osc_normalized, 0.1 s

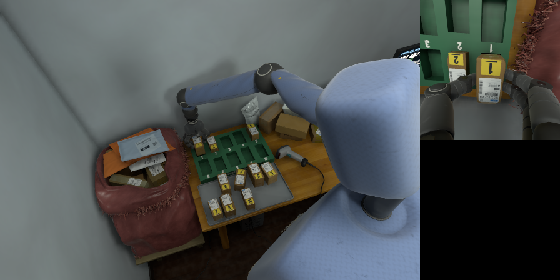R 947 -29 860, 0 0 -100, 24 97 0, 46, tips 0 -35 176, 15 34 178, -15 34 178. Base. Camera 11 277 2034, 59 -24 -77, -50 -86 -11

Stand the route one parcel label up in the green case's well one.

[-0.001, -0.002, -0.012, 0.000, 0.000, 0.000, 0.59, 0.000, 0.000, 0.000, 0.000, 0.000, 0.000, 0.000, 0.000, 0.000, 0.000, 0.000, 0.000]
